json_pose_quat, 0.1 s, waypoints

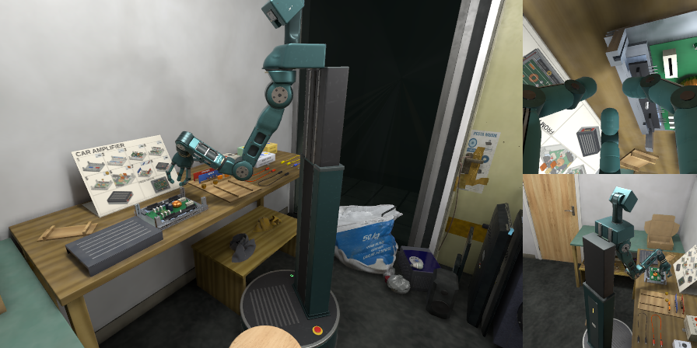R 516 -171 940, 32 -13 -94, 21 98 -6, 29, tips 0 -23 151, 20 11 151, -19 11 151. Base. Camera 389 1072 1422, -20 -91 -35, -98 22 0
{"arm": {"position": [0.516, -0.171, 0.940], "rotation": [0.170, 0.096, 0.980, -0.049], "gripper": 0.029, "thumb": [0.000, -0.023, 0.151], "index": [0.020, 0.011, 0.151], "middle": [-0.019, 0.011, 0.151]}, "base": [0.000, 0.000, 0.000]}

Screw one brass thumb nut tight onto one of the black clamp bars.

{"arm": {"position": [0.450, -0.228, 0.939], "rotation": [0.113, 0.011, 0.991, -0.068], "gripper": 0.033, "thumb": [0.000, -0.025, 0.152], "index": [0.021, 0.012, 0.152], "middle": [-0.022, 0.012, 0.153]}, "base": [0.000, 0.000, -0.001]}
